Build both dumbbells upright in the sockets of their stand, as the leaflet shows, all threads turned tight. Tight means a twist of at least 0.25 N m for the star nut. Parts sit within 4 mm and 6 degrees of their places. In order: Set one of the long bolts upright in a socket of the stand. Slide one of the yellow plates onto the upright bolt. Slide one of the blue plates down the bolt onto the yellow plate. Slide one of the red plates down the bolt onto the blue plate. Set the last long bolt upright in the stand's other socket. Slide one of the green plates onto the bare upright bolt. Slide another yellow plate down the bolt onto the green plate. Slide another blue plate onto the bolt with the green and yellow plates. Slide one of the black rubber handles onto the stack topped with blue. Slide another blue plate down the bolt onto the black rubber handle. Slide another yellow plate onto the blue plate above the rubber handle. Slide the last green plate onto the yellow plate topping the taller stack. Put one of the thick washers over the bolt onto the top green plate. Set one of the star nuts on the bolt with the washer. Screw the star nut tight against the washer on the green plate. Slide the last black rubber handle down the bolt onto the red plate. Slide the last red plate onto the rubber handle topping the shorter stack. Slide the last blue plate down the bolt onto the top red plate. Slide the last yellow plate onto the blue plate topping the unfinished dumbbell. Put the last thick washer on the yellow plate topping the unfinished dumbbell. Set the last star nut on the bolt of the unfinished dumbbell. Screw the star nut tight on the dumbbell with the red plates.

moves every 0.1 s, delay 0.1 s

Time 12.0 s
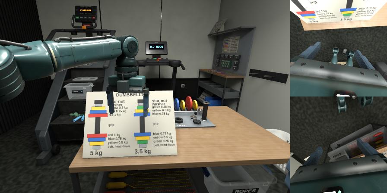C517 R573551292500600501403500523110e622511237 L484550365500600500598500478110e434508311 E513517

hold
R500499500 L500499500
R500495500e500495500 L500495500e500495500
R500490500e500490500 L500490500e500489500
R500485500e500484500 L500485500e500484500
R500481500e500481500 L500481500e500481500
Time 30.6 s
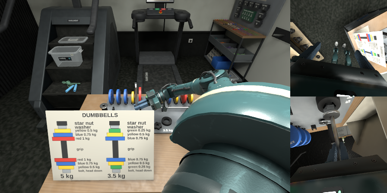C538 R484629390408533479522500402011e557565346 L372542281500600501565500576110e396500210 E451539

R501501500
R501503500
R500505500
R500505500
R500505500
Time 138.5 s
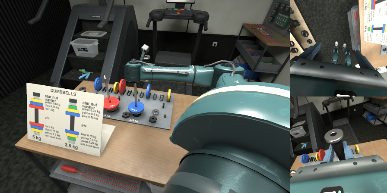C538 R498579414521535591597503477028e562559346 L372543281500600500565500576110e395500210 E451539

R469486497
R477498497
R486503497
hold
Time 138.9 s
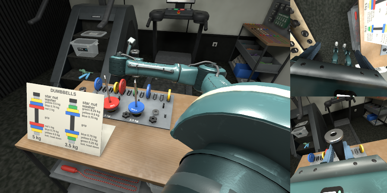C538 R487574413521535592597503477028e550561350 L372543281500600500565500576110e396500210 E451539

hold
R500500500
hold
R500501500
R500503500
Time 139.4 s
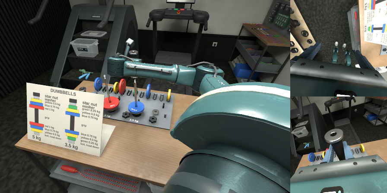C538 R486575413521534592597503477028e549562350 L372543281500600501565500576110e395500210 E451539

R500505500
R500506501501500500500
R500505501
R500505500
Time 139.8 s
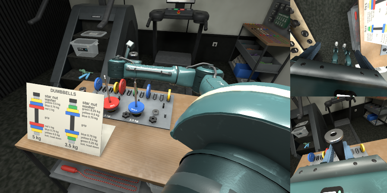C538 R486577413521534592597503477028e549562350 L372543281500600501565500576110e395500210 E451539

R500505500
R500506500
R500505500
R500507500
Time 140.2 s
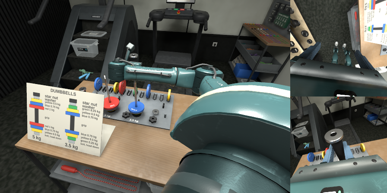C538 R486579413521534592597503477028e549563349 L372543281500600501565500576110e395500210 E451539

R500505500
hold
hold
hold
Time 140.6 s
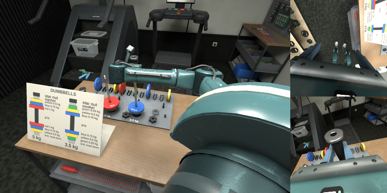C538 R486581413521534592597503477028e549564349 L372543281500600501565500576110e395500210 E451539

R500508500
R500519500
R500532500
R500542500
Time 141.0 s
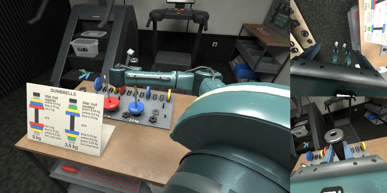C538 R486586413521534592597503477028e549565349 L372543281500600501565500576110e395500210 E451539

R500546501
R500546500
R500547500
R500546500
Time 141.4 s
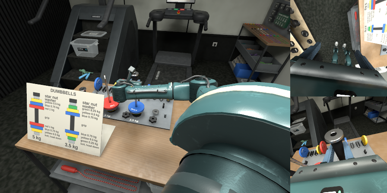C538 R486605413521534592597503477028e547571347 L372543281500600501565500576110e395500210 E451539

R500545500
R500542500
R500532501
R500521501
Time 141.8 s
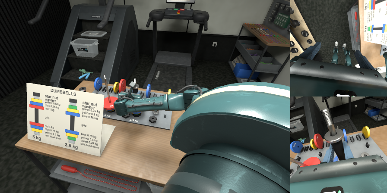C538 R486623413521534592597503476028e543579344 L372543281500600501565500576110e395500210 E451539

R500511501
hold
hold
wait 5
R500501500500500500540
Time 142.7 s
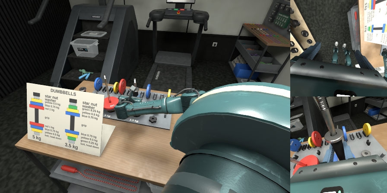C538 R486627413521534592597503476028e541581343 L372543281500600501565500576110e395500210 E451539

R500501500500500500540
R500500500500500500540
R500499500500500500540
R500499500500500500540
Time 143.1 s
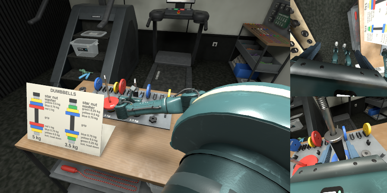C538 R486627413521534592597503476052e542581342 L372543281500600500565500576110e395500210 E451539

R500500500500500500540
R500500500500500500540
hold
hold
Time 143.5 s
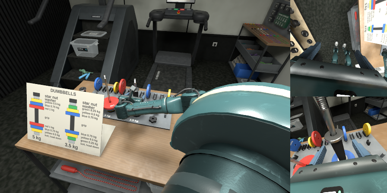C538 R486627413521534591597503476088e542581342 L372543281500600501565500576110e395500210 E451539

hold
hold
hold
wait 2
R499500497
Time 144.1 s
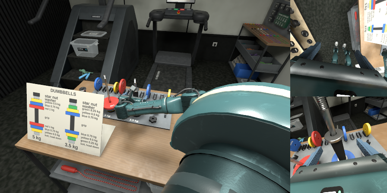C538 R486627413521534591597503476110e542581343 L372543281500600501565500576110e395500210 E451539

R497500490
R495501481
R493501472
R492497469500499502500
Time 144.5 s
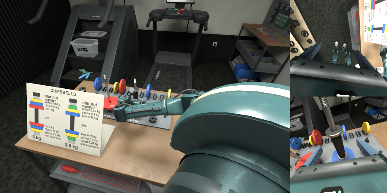C538 R485627408521534591597503476110e542582342 L372543281500600501565500576110e395500210 E451539

R493489472497498507500
R496480477493497513500
R498470481490497521500
R500463485487498526500
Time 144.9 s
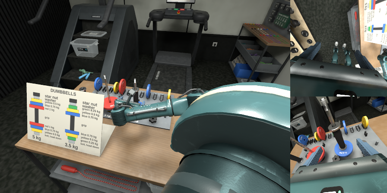C538 R482621396513542590597514479110e546581342 L372543281500600501565500576110e396500210 E451539

R505461490485501528500
R511463496484505527500
R518467504484510526500
R523472512484515523500
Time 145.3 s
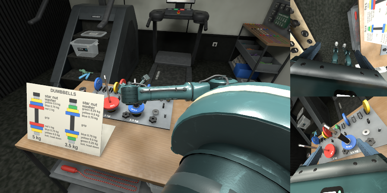C538 R485606393495562579584545470110e561569343 L372543281500600501565500576110e395500210 E451539

R528478519483519520500
R531483524483522517500
R533487529483523515500
R534491533483524514500
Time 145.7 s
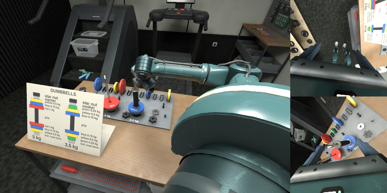C538 R497597401495577563556554438110e571557343 L372543281500600501565500576110e395500210 E451539

R534493536484524514500
R533494538484524515500
R531494539484523516500
R527492540486521519500
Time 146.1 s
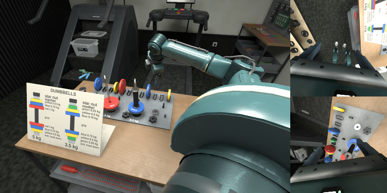C538 R511594417495590544519544412110e571555343 L372543281500600501565500576110e395500210 E451539

R522490539489517523500
R516488535492514525500
R510488527495510523500
R505490518498507517500
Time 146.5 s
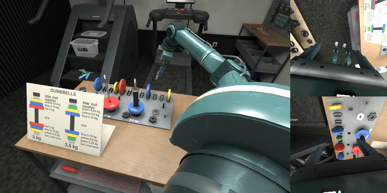C538 R519590432473591532486529405110e563557346 L372543281500600501565500576110e395500210 E451539

R502495509500503509500
hold
R500500501
hold
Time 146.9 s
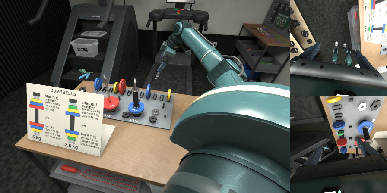C538 R520588435464587532479526406110e561557347 L372543281500600501565500576110e395500210 E451539

hold
B503500500
B513498498
B528496496
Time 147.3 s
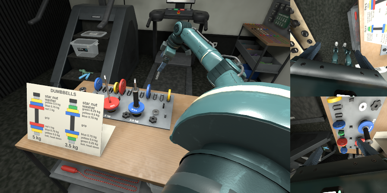C538 R520587435464587532479526406110e561557347 L372542281500600501565500576110e395500210 E451539

B537495495
B535496496
B522497497
hold
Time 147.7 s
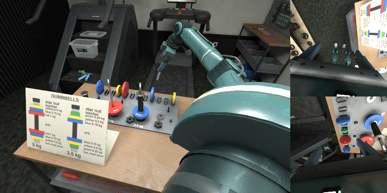C538 R520588435464588532479526406110e563556345 L372543280500600500565500576110e397500208 E451539

hold
hold
hold
hold
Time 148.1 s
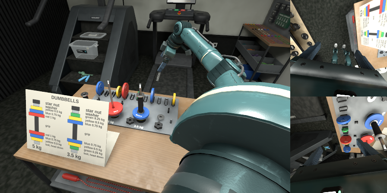C538 R520588435464587532479526406110e561557348 L372542281500600501565500576110e395500211 E451539

hold
hold
hold
hold
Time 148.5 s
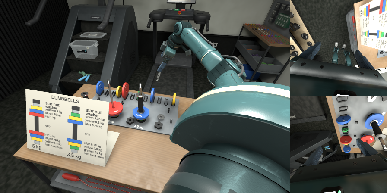C538 R520588435464588532479526406110e561557347 L372543281500600501565500576110e395500210 E451539

hold
R500503500e500503500 L500503500e500503500
R500509500e500509500 L500509500e500509500
R500516500e500516500 L500516500e500516500
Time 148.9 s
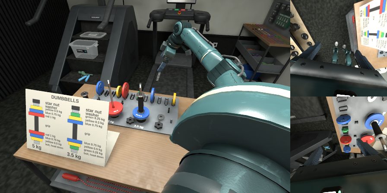C538 R520588435464587532479526406110e561556347 L372543281500600501565500576110e395499210 E451539

R500521500e500521500 L500521500e500521500
R500525500e500523500 L500525500e499524499
R500528500e501524499 L500528500e498524499
R500526500e501523499 L500525500e499522499
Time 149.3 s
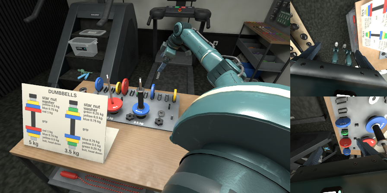C538 R520589435464588532479526406110e561556347 L372544281500600501565500576110e395499210 E451539

R500521500e500521500 L500521500e500521500
R500519500e500520500 L500519500e500521500
R500521500e500521500 L500521500e500521500
R500520500e500521500 L500521500e500521500
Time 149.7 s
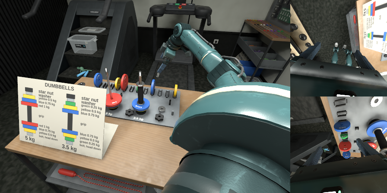C538 R520589435464588532479526406110e561556347 L371544281500600501565500576110e395499210 E451539

R500521500e500521500 L501521500e500521500
R500521500e500521500 L501521500e500521500
R500521500e500521500 L500521500e500521500
R500521500e500521500 L499521500e500521500
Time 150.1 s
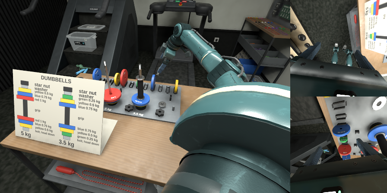C538 R520590435464588532479526406110e561556347 L372545281500600501565500576110e395499210 E451539

R500520500e500521500 L500520500e501520500
R500521500e500522500 L500521500e500521500
R500520500e500521500 L500520500e500521500
R500521500e500521500 L500521500e500521500
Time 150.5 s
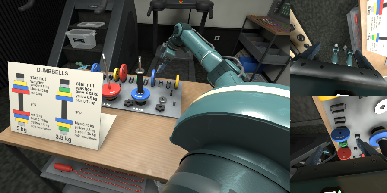C538 R520589435464588532479526406110e561556347 L372544281500600501565500576110e395499210 E451539

R500519500e500520500 L500519500e501520500
R500515500e500519501 L500515500e502519501
R500508500e500512501 L500508500e502512501
hold
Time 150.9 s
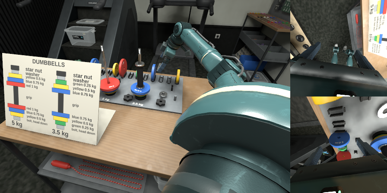C538 R520588435464588532479526406110e561556347 L372543280500600500565500576110e395499210 E451539

hold
hold
hold
hold
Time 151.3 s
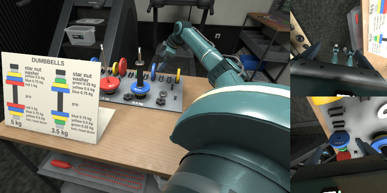C538 R520587435464588532479526406110e561556347 L372542281500600501565500576110e396500210 E451539

R501502500500500501500
R502503500500501502500
R502502500500501502500
hold
